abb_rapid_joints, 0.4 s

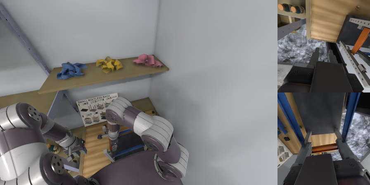R joints -41 35 38 95 62 12 64, 319 87 202, -3 22 -98, -100 -10 1, 85. L joints 21 21 30 117 0 21 -21, 299 279 271, -16 -6 -98, 0 -100 6, 31. Torso joints 986. Base. Camera 21 -23 987, 68 -23 -69, -32 -95 0
T_ROB_R: MoveAbsJ [-40.5,34.5,37.6,94.9,62.3,12.1,64.0], vmax, fine, tool0;
T_ROB_R: g_MoveTo 85.3;
T_ROB_L: MoveAbsJ [20.5,21.2,29.8,117.4,0.3,21.5,-21.0], vmax, fine, tool0;
T_ROB_L: g_MoveTo 31.1;
Set_torso [986.3];
Set_base [0.0,0.0,0.0];

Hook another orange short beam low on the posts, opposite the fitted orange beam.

T_ROB_R: MoveAbsJ [-41.3,36.0,35.8,95.1,63.0,11.5,67.3], vmax, fine, tool0;
T_ROB_R: g_MoveTo 75.3;
T_ROB_L: MoveAbsJ [20.6,21.2,29.8,117.4,0.3,21.5,-21.1], vmax, fine, tool0;
Set_base [0.0,-0.1,0.0];
